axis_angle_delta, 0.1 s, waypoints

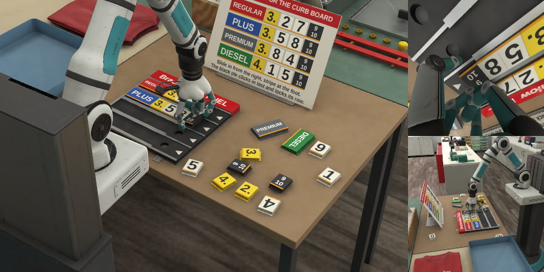R 528 2 40, 4 0 -100, 99 -9 4, 67, tips 0 -55 148, -20 7 93, 19 28 148, -19 29 148, 13 4 121. Base. Camera -823 -895 1280, 65 42 -63, 54 -84 0

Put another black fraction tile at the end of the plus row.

position: 0.1 0.0 0.0; rotation: -0.15 0.93 -0.34 0.2; gripper: 6.9; thumb: 0.0 0.0 0.0; index: 0.0 0.0 0.1; middle: 0.0 0.1 0.0; ring: -0.1 0.0 0.0; little: 0.2 0.0 -0.2
base: 0.0 0.0 0.0
